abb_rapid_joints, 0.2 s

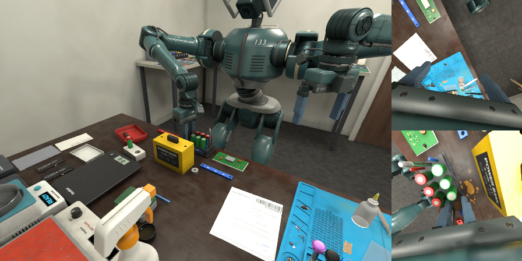R joints 103 22 -118 100 -82 65 -4, 435 -70 60, 0 0 -100, 98 -22 0, 21. L joints 127 67 -115 111 -74 94 -89, 401 323 231, 0 -1 -100, -76 65 -1, 110. Torso joints 310. Base. Camera 950 316 436, -72 -49 -48, -57 82 0
T_ROB_R: MoveAbsJ [102.5,22.0,-117.7,100.4,-82.0,65.4,-3.6], vmax, fine, tool0;
T_ROB_R: g_MoveTo 21.4;
T_ROB_L: MoveAbsJ [127.1,67.2,-114.7,111.1,-73.6,94.1,-89.3], vmax, fine, tool0;
T_ROB_L: g_MoveTo 110.0;
Set_torso [309.5];
Set_base [0.0,0.0,0.0];

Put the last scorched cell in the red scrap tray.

T_ROB_R: g_MoveTo 9.4;
Set_base [0.1,0.0,0.0];
